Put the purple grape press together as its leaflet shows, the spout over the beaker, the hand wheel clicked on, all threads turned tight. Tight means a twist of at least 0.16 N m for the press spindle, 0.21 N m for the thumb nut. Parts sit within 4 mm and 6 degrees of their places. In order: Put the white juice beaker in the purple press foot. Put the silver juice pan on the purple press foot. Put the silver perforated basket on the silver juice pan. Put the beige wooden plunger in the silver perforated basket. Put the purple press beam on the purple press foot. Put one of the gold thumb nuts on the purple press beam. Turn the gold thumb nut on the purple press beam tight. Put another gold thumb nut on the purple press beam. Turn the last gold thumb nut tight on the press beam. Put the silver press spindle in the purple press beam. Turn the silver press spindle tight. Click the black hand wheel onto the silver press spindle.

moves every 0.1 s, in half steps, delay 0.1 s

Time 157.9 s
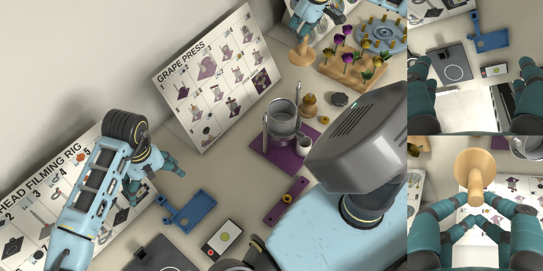C555 R543678455479596519435501424016t518485630i519517631m481505630r481495630e618647408 L446692354500600500586500552112t519566631i519434631m481434631r481566631e425650281

R438482376499504501500e479474499
R441512379499504501500e477480501
R447540390497504500500
R459574412497504500500
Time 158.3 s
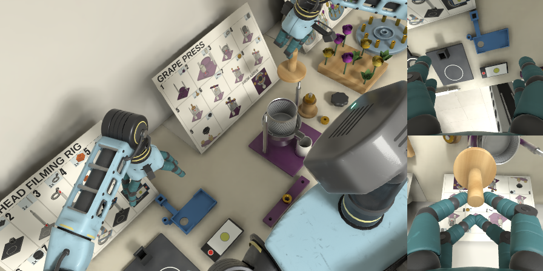C555 R533674435479596520433501426016t518485630i519517631m481505630r481495630e616643407 L445692354500600500586500552112t519566631i519434631m481434631r481566631e425650281

R473594439497504500500
R486592465
R495572482
R500544492
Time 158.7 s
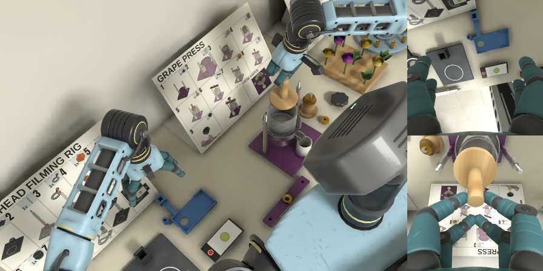C555 R527688423480596520431501428016t518485630i519517631m481505630r481495630e614645409 L445692354500600500586500552112t519566631i519434631m481434631r481566631e425650281

hold
hold
hold
hold
